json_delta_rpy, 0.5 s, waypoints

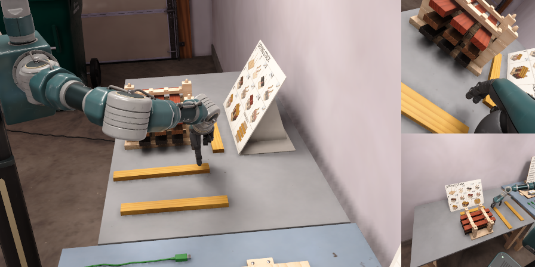R 465 -233 61, 0 1 -100, 37 93 1, 82, tips 15 1 124, 24 97 126, 6 98 125, -10 40 66, -21 39 59. Base. Camera -92 -1406 796, 39 80 -46, 89 -46 -5

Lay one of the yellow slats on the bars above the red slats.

{"arm": {"position": {"x": -101.5, "y": 38.3, "z": 1.0}, "rotation": {"roll": 0.1, "pitch": 0.1, "yaw": 0.0}, "grip": 0.51, "thumb": {"thumb_x": 0.5, "thumb_y": 16.0, "thumb_z": 0.1}, "index": {"index_x": 0.0, "index_y": -16.4, "index_z": 0.0}, "middle": {"middle_x": 0.0, "middle_y": -17.3, "middle_z": 0.0}, "ring": {"ring_x": -0.1, "ring_y": 0.2, "ring_z": -0.3}, "little": {"little_x": -0.4, "little_y": 0.9, "little_z": 0.0}}, "base": {"forward": 0.1, "left": 0.3, "turn_left": 0.0}}
